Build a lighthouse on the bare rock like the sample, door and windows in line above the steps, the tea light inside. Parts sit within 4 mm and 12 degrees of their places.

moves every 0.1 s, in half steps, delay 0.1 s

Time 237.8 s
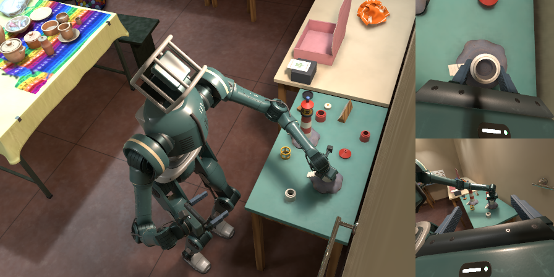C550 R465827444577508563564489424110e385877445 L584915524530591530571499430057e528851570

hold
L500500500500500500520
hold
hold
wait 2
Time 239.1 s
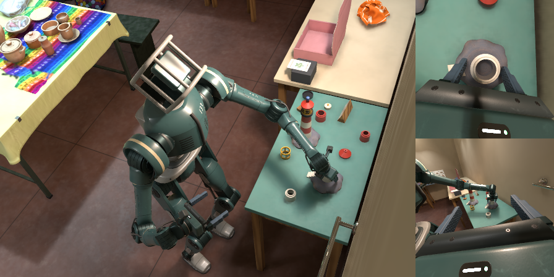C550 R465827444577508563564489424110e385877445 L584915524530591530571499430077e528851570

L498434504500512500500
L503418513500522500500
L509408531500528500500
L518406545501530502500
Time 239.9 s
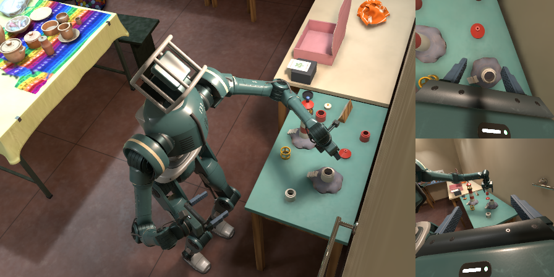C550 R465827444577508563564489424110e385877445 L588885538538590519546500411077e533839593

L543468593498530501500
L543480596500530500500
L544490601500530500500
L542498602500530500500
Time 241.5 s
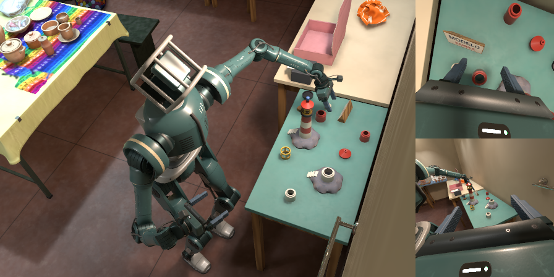C550 R465827444577508563564489424110e385877445 L600899618538591483459500409077e512819638

L442548520500522500500
L457534511500514500500
L478518505500508500500
hold
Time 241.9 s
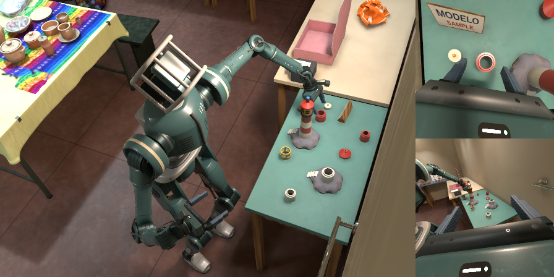C550 R465827444577508563564489424110e385877445 L589910623536591477445501417077e509815641

L499500498
hold
hold
hold
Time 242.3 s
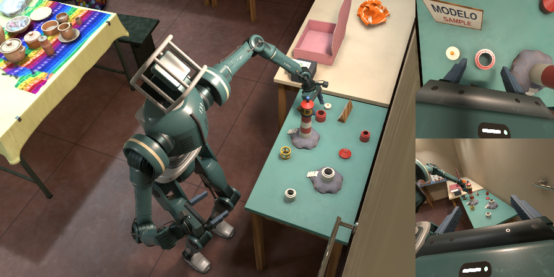C550 R465827444577508563564489424110e385877445 L588910623535591477443501418077e509815641

hold
L506520495500500500496
L513542490
L513550487
L513544490
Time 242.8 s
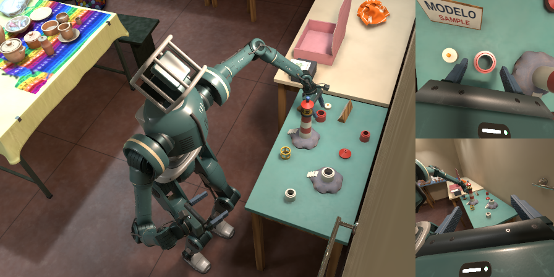C550 R465827444577508563564489424110e385877445 L589916622535591477443501418073e510819639

L509534493
L509526495
hold
L502504499
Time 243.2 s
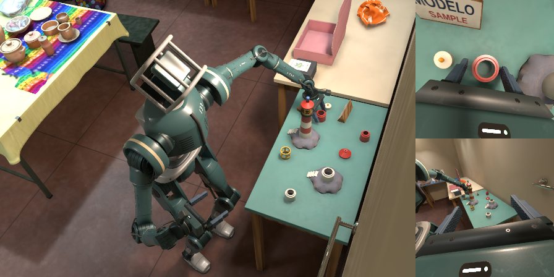C550 R465827444577508563564489424110e385877445 L591923620535591477443501418073e512827636

hold
hold
L500500500500500500492
hold
hold
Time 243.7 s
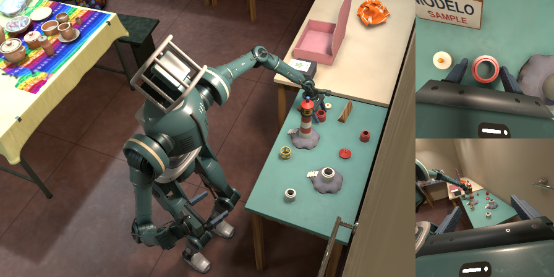C550 R465827444577508563564489424110e385877445 L591923620535591477443501418069e512828636

L500500500500500500492
hold
L500500500500500500492
hold
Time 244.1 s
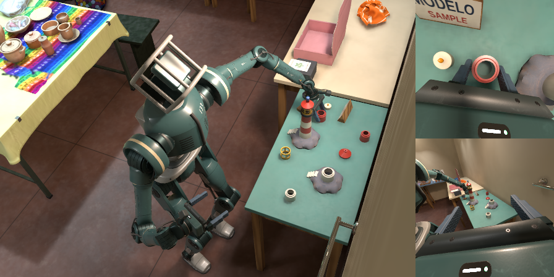C550 R465827444577508563564489424110e385877445 L591923620535591477443501418054e512828636

hold
L500498500
L502482499500498500492
L507462499500496500500
L520438497500488500500
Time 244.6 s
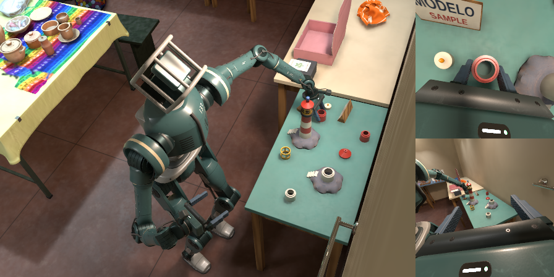C550 R465827444577508563564489424110e385877445 L592921620536591477444501417054e512827636

L531420488500480500500
L539410479500476500500
L543406471500474500500
L543406458500472500500
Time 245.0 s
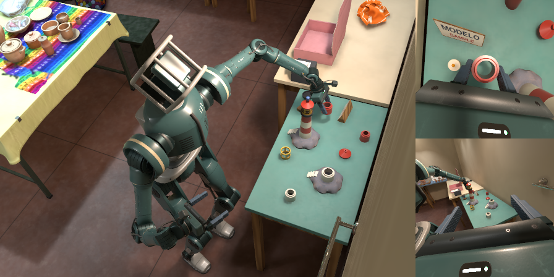C550 R465827444577508563564489424110e385877445 L599904617539591482457501410054e512820638

L542412449500472500500
L539422433500470500500
L535434424500472500500
L527446412500472500500
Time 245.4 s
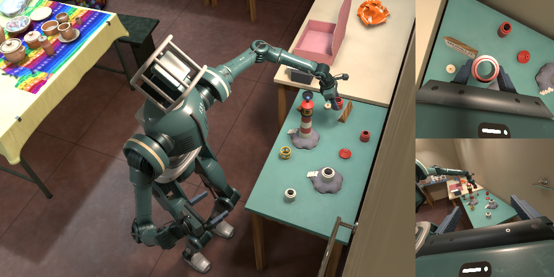C550 R465827444577508563564489424110e385877445 L607886605541591491477501403054e514820636

L520456405500472500500e538522452
L512470399500472500500e541520445
L504482395500472500500e541518439
L495496394500472500500e538524435
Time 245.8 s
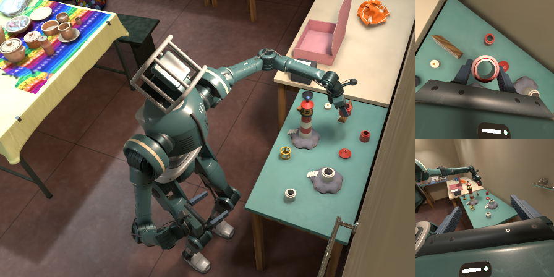C550 R465827444577508563564489424110e385877445 L611878585542591499497500400054e523825626

L488504395500472500500
L478514398500472500500
L471520398500472500500
L464526403499472498500
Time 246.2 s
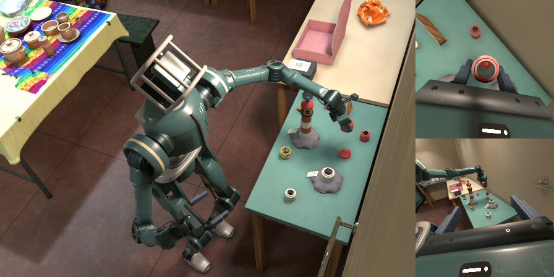C550 R465827444577508563564489424110e385877444 L608879562541591508518500402054e530830611

L460532407500472500500
L452538410500472500500
L447540414500472500500
L440544420500472500500
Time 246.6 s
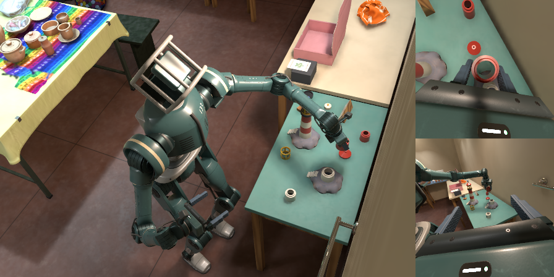C550 R465827444577508563564489424110e385877445 L599887542539591516538500407054e534836596

L438546424500472500500
L437546433500474500500
L437542440500476500500
L447534455498482501500
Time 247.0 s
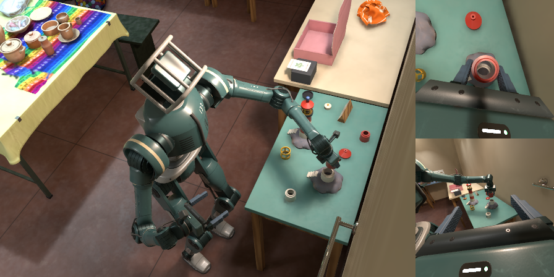C550 R465827444577508563564489424110e385877445 L586896526536591523555500417054e533843582

L464522470498488501500
L482512486500492500500
hold
hold
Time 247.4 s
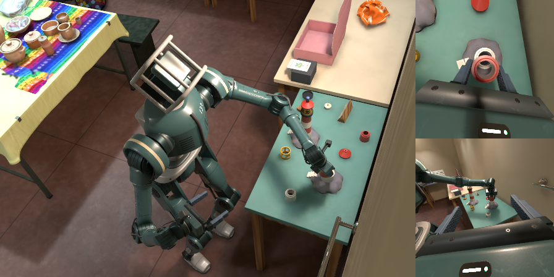C550 R465827444577508563564489424110e385877445 L579901521533591526562500422054e531847575

hold
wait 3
L505500503
L512502509
L517504512499500498500
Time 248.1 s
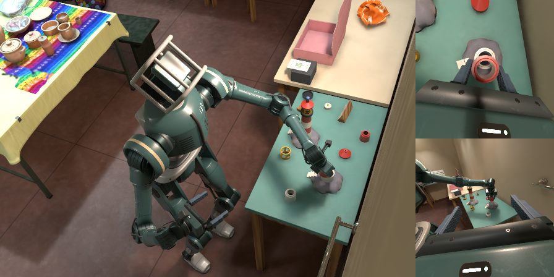C550 R465827444577508563564489424110e385877445 L580901521533591526562500422054e531847575

L518506514
L514508512
L509508508
L504512505
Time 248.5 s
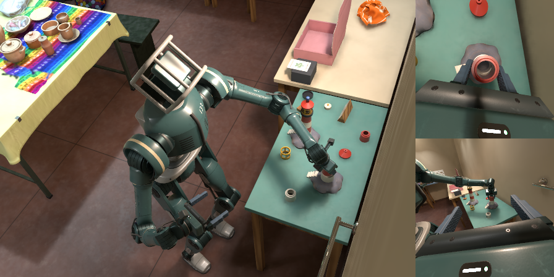C550 R465827444577508563564489424110e385877445 L583902524534591525562499422054e531847576

L501514502
L499514498
L500510497
L500506500
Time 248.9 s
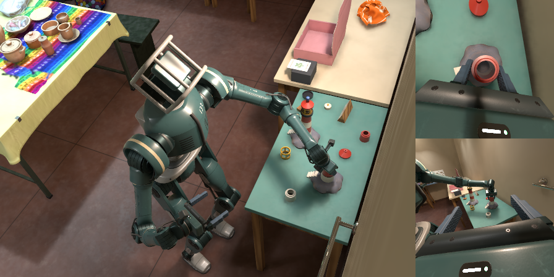C550 R465827444577508563564489424110e385877445 L584905524534591526562499422054e531847576

L500502500
hold
hold
L500500500500500500519
hold
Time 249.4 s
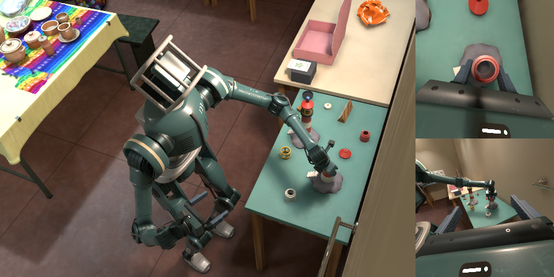C550 R465827444577508563564489424110e385877445 L584906524534591526562499422054e531848576

hold
hold
hold
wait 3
L496484498500502500500
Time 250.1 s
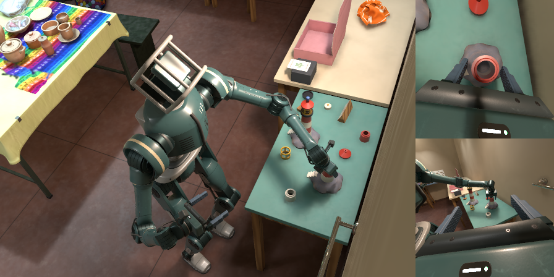C550 R465827444577508563564489424110e385877445 L584906524534591526562499422073e531848576

L488470491500506500500
L468472479500518500500
L450488468500530500500
L438500467500536500500
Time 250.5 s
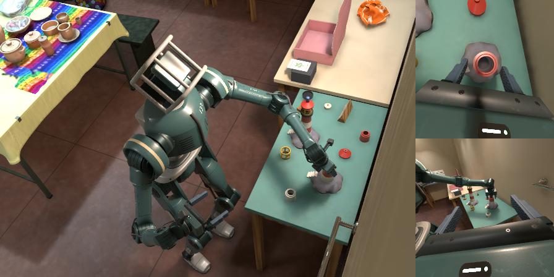C550 R465827444577508563564489424110e385877445 L581901522536591523557499418073e531847577

L437506468500538500500
L435512470501538502500
L434516471501536502500
L434516471500536500500
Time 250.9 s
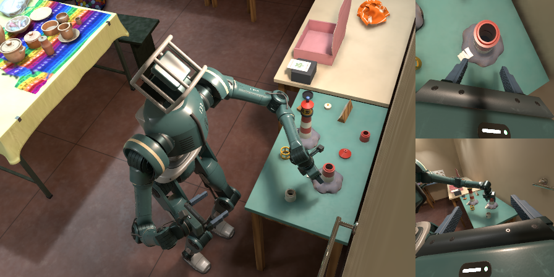C550 R465827444577508563564489424110e385877445 L567902515541590513533499405073e530849581

L433518474500536500500
L433518476500538500500
L433518479500538500500
L431520483500538500500
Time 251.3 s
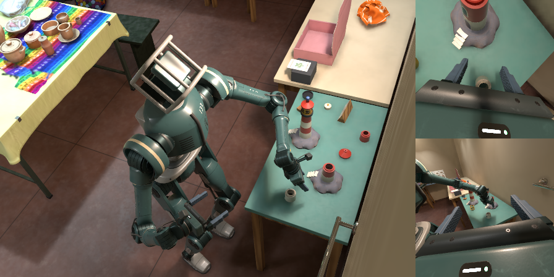C550 R465827444577508563564489424110e385877445 L553906509543590502506499400073e529851582

L432520485500536500500
L443518489501530502500
L457514493500522503500
L478506497498512501500
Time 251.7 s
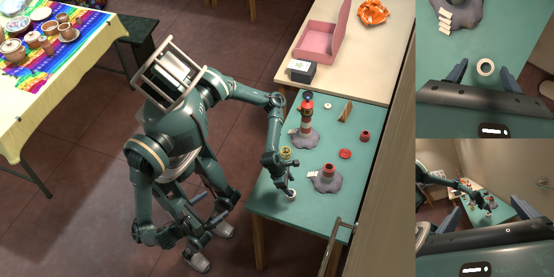C550 R465827444577508563564489424110e385877445 L539910506542590492480500402073e527854584

hold
hold
hold
L502500499
hold
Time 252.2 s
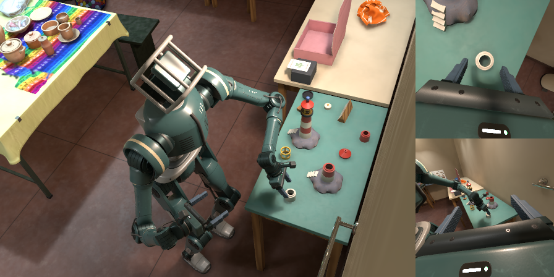C550 R465827444577508563564489424110e385877445 L536911505541591489475499403073e527854585

hold
hold
L506522498500500500496
L510544497
L512552496
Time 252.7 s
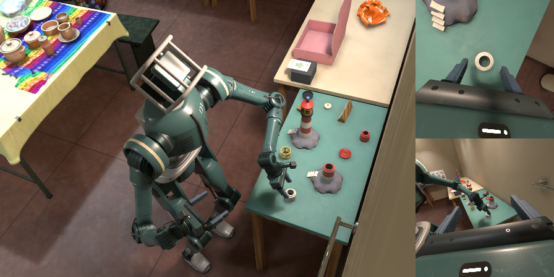C550 R465827444577508563564489424110e385877445 L537912505541590489475499403070e527855584

L512546496
L510536497
L506526498
L504514499
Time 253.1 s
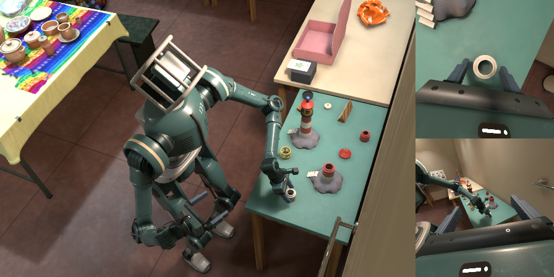C550 R465827444577508563564489424110e385877445 L540922504541591489475500403069e525858583

hold
L500500500
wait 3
L500500500500500500492
hold
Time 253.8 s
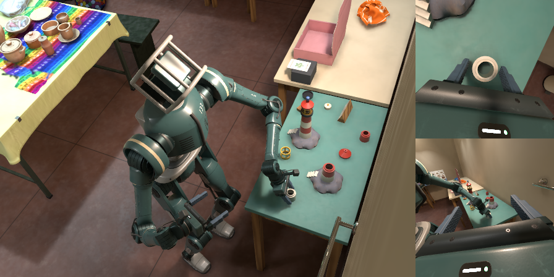C550 R465827444577508563564489424110e385877445 L540924504541591489475500403069e524858583

hold
L500500500500500500492
hold
L500500500500500500492
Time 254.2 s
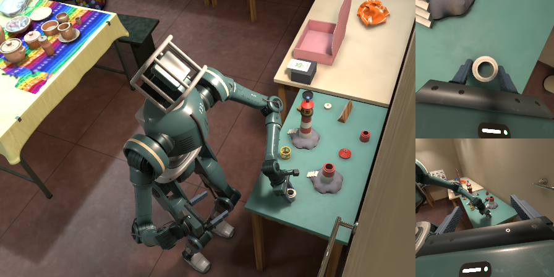C550 R465827444577508563564489424110e385877445 L540924504541591489475500403053e524858583

hold
hold
L500490500
L503474500500500500492e511484501
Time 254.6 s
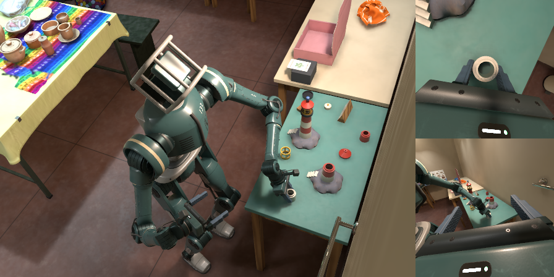C550 R465827444577508563564489424110e385877445 L540924504541591489475500403049e524858583

L512454503500504500500
L526436510500512500500
L540422519500518500500
L551420529500518500500
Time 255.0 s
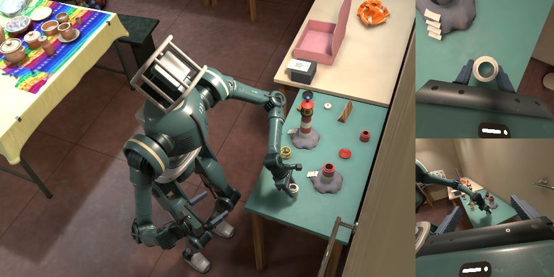C550 R465827444577508563564489424110e385877445 L544913505540591486469499405049e527853585

L561426536500518500500
L569434540500520500500
L575440543500520500500
L580450546500520500500
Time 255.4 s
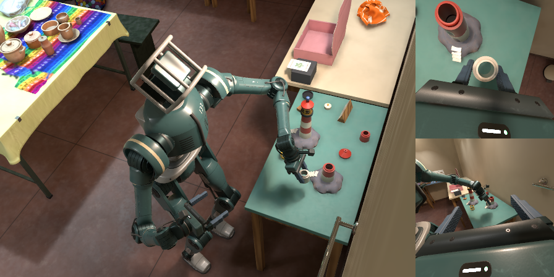C550 R465827444577508563564489424110e385877445 L557898513538590481456499410049e531842597

L583466547500520500500
L582480545500518500500
L568490538500516500500
L549498527499512498500
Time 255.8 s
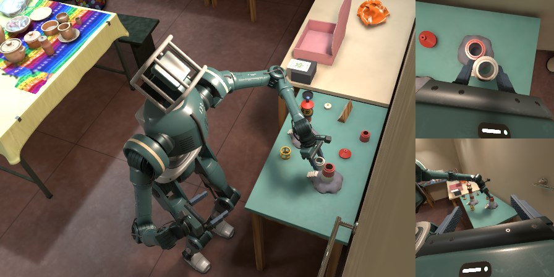C550 R465827444577508563564489424110e385878445 L574891523535591476444499417049e531835606

L530502515500506497500
L512502506
hold
hold
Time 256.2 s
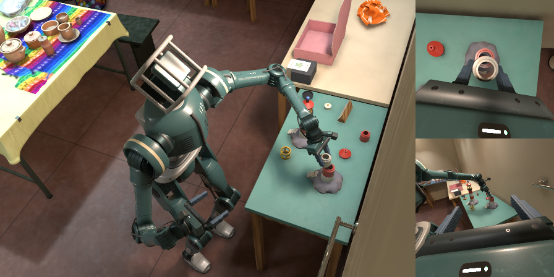C550 R465827444577508563564489424110e385877445 L579891526535590475441500419049e530834608

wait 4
L505502496
L511504491
L516506488501500502500e506500482
L517506486e508496481
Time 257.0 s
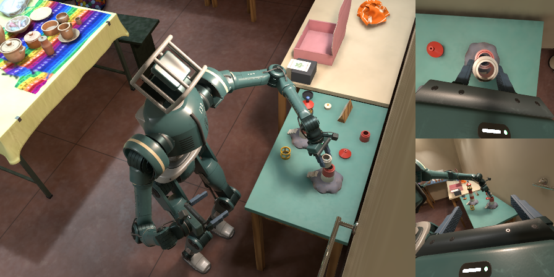C550 R465827444577508563564489424110e385877445 L580892525535590475441500419049e531834607

L514508489
L509510493
L506512498
L503514500
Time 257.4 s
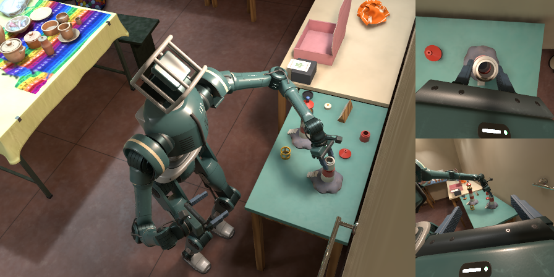C550 R465827444577508563564489424110e385877445 L583893523534591475441500419049e532834603

L500514500
L499512498
hold
hold
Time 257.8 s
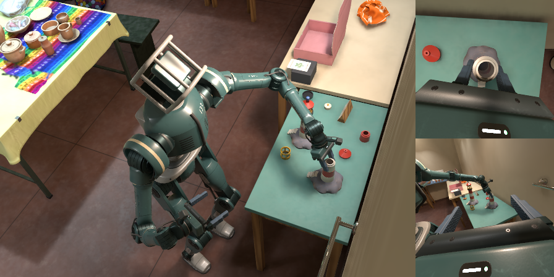C550 R465827444577508563564489424110e385877445 L584896523534591475441500419049e532835603

L500502500500500500520
hold
hold
hold
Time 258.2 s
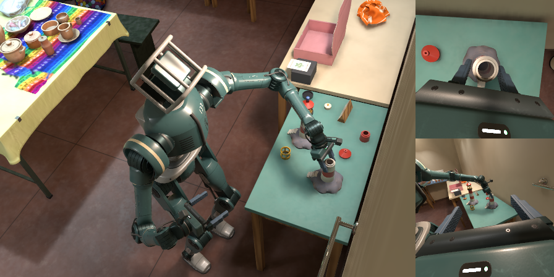C550 R465827444577508563564489424110e385877445 L584897523534591475441500419062e532835603

hold
hold
L497482502500502500500
L494460505500504500500
L496434508500512500500
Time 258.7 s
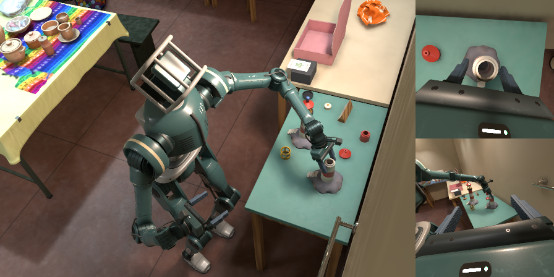C550 R465827444577508563564489424110e385877445 L583895523534591475440500420069e532835603

L500418513500520500500
L511408524500526500500
L521410537500526500500
L528424539500524500500
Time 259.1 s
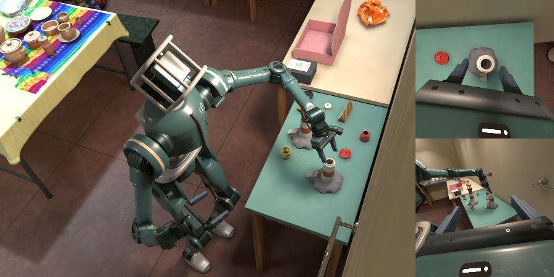C550 R465827444577508563564489424110e385877445 L584879526531591471431500428069e532829608

L528442532500520500500
L518468516
hold
L500500500500500500500
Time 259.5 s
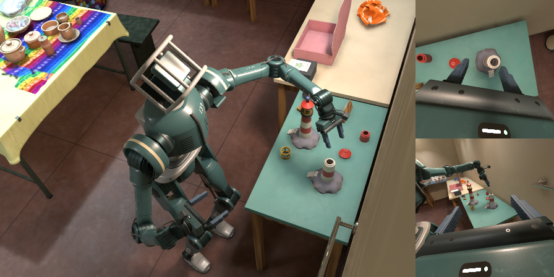C550 R465827444577508563564489424110e385877445 L589866533527590467421500438069e531824612

L500502500
hold
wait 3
B500503499
B499508499
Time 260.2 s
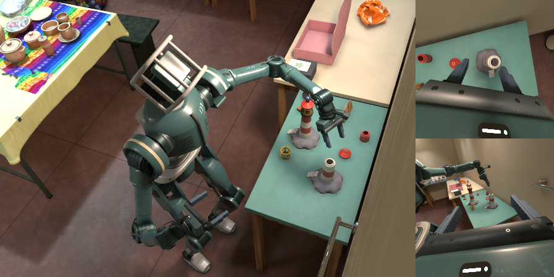C550 R465827444577508563564489424110e385877445 L589866533527590467421500438069e531824612

B498512498
B498516497
B498520495
B497523495
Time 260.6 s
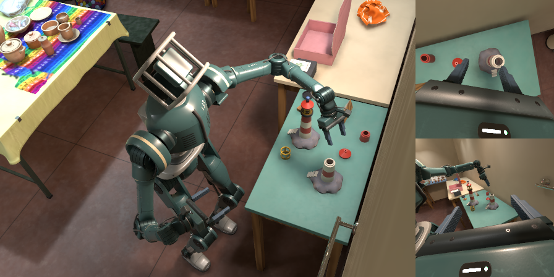C550 R467827448578508562563489423110e387877449 L591866536526590467421500439069e534824615

B497526495
B496529494
B496532493
B496534493
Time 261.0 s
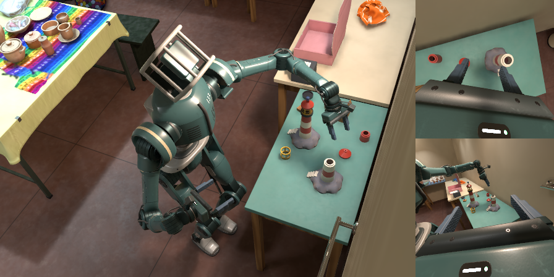C550 R471827458579508561562489422110e390877459 L597866544526590466420500440069e540824623

B496536493
B495537492
B495538492
B495539492
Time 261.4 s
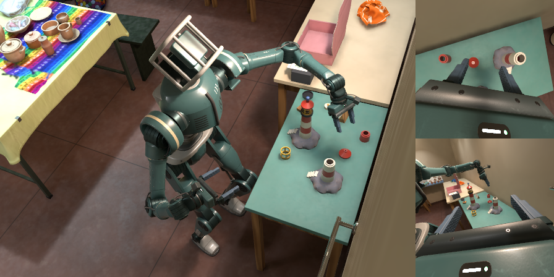C550 R476827471580508559560489421110e396877473 L604866554525590466419500442069e549824634

B495539492
B495539491
B496538491
B496537492
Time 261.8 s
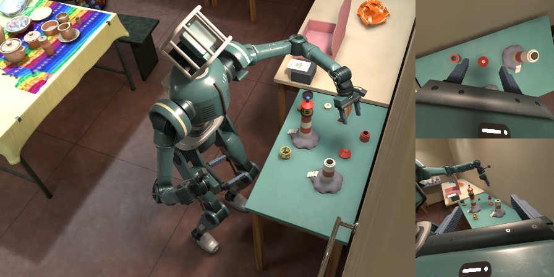C550 R483827484582508557558489419110e402877489 L613866564524590465417500444069e560824645

B496535493
B496534493
B496532493
B496529494
